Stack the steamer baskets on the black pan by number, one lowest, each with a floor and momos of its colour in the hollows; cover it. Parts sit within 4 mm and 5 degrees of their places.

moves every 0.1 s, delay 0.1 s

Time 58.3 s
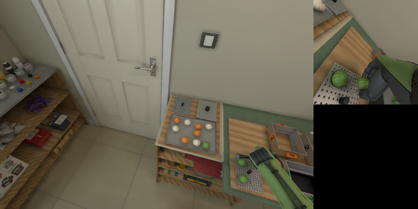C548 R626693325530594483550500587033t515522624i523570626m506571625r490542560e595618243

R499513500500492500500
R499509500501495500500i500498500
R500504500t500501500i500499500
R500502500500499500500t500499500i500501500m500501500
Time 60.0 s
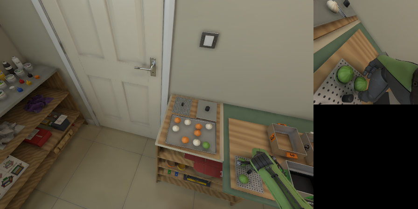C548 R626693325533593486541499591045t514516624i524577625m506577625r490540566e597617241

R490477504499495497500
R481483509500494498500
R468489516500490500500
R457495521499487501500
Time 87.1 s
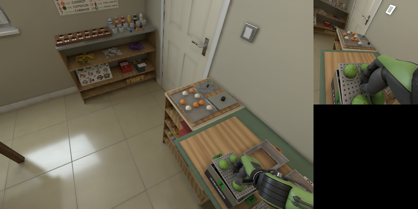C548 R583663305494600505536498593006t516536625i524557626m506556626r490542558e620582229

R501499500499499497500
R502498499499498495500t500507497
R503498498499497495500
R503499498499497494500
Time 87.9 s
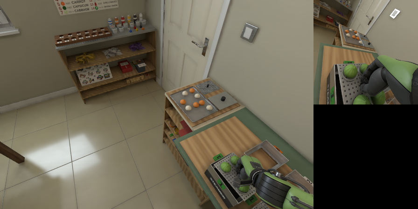C548 R586663304507600501530497595006t515535624i524557626m506556626r490542558e619585227

hold
R499499500
hold
hold
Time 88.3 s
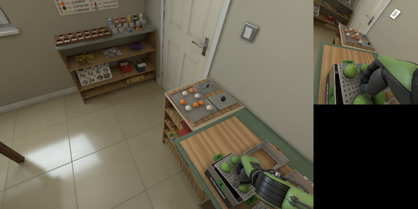C548 R586663303507600501530497595006t515535624i524557626m506556626r490542558e619585227

hold
B499500495
B496500481
R500499499 B492500465
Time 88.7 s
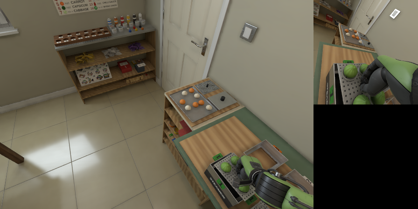C548 R586663303507600501530497595006t515535624i524557626m506556626r490542558e619585226

B491500459
B492500467
B496500484
hold
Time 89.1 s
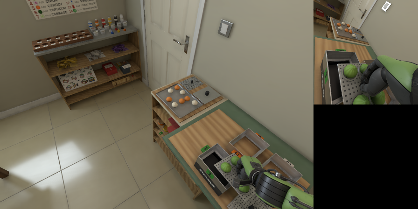C547 R585663304507600501530497595006t515535624i524557626m506556626r490542558e618585228

hold
R499500502
hold
hold
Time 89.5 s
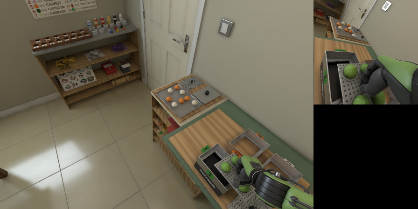C548 R586663303507600501530497595006t515535624i524557626m506556626r490542558e619585226

hold
hold
hold
R499497500500500499500
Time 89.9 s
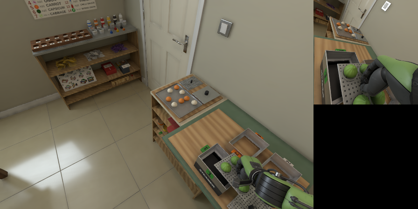C548 R586663303507600501530497595006t515535624i524557626m506556626r490542558e619585227

R498495501500499498500
R494493505501498498500
R490493510503498498500
R487495514503498499500
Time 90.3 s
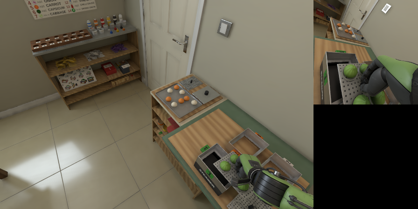C548 R583661306510599504527494596006t515535624i524557626m506556626r490542558e617589226

R486498514504497500500
R488500513503497501500
R490501512503498500500
R489503513502498500500
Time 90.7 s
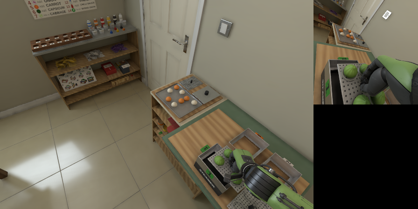C548 R579661311509599508524490597006t515535624i524557626m506556626r490542558e609601223

R487504514502497500500t500506499i499494498
R489505511
R494505506
R498502502500499500500
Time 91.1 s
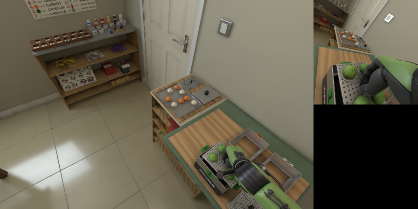C548 R575663316509599510522488597006t515535625i524556626m506556626r490542558e600611222

hold
hold
Rt502507498i499496499
hold
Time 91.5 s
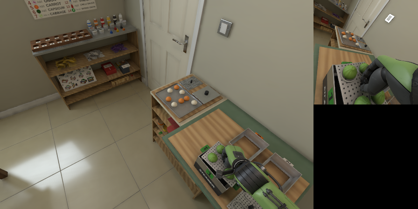C548 R575663316509599510521488597006t515535625i524556626m506556626r490542558e600611222

R500500500499502499500
R500500501497504499500
R499499501497506499500
R499499501497505499500
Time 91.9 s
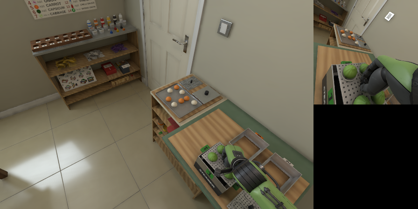C548 R575663316511599506526491596006t515535624i524556626m506556626r490542558e597614223

R499502500497503499500
R500506499498501500500
R500507500
R500507500500500501500
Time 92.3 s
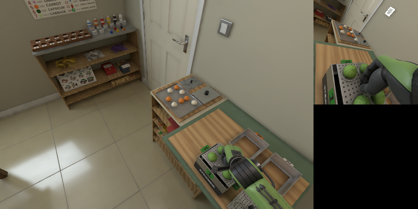C548 R575666316511599503528494596006t515535624i524556626m506556626r490542558e594617223

R499505500
R499503500
R497501501
R496500501500500500500
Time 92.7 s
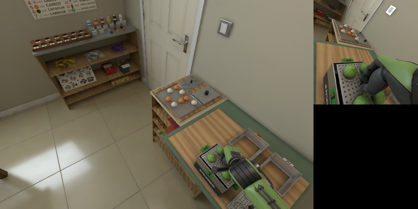C548 R574667316510599503528494596006t515535624i524556626m506556626r490542558e593618223

R495499501
R496499500499500500500
R497499500
R498500500
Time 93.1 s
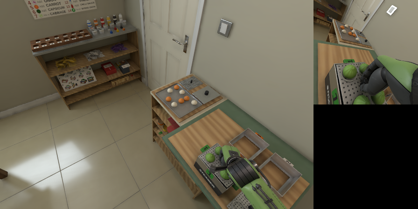C548 R573667317510599502528495596006t515535624i524556626m506556626r490542558e591620223

R499504500500500501500
R500508500
R500510500500500501500
R500509500
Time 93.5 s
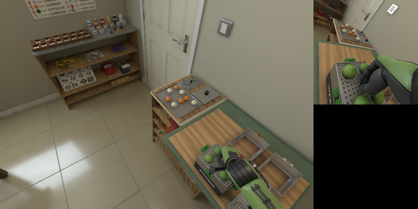C548 R573670317509600502528496596006t515535624i524556626m506556626r490542558e590621223

R500505500
R500501500500500500500i499495498
hold
hold
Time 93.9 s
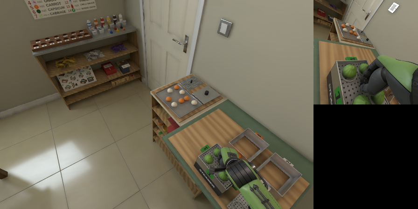C548 R573672317509600502528496596006t515535624i525556626m506556626r490542558e589621223

R500503499501499501500
R501506499503499502500
R502507498504499503500
R502507498504499504500
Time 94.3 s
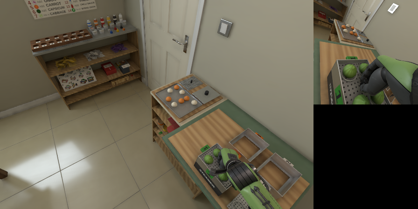C548 R574674317506600505527493596006t515535624i525556626m506556626r490542558e591619221

R502507498503500503500
R501507498502500503500
R501507500
R500508500
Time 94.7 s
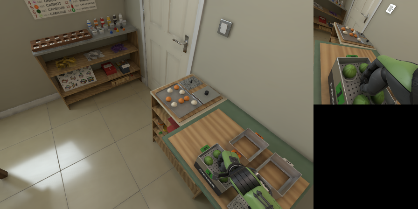C548 R574677316502600509527491596006t515535624i525556626m506556626r490542558e592618219

R500507500
R500507500500500501500
R500506500
R500505500
